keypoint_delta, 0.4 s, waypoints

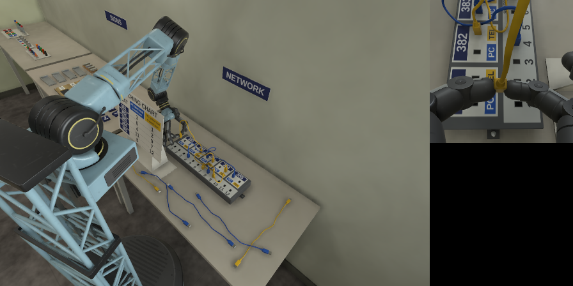R -145 926 1029, 50 71 -50, -72 1 -70, 8, tips 0 -18 157, 30 81 181, 0 13 159, -30 103 174. Base. Camera 1050, 4 69 73, 100 -6 0

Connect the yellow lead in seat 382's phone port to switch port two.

R502514484487501486497499498t500516491i500500500m500476485r500501499
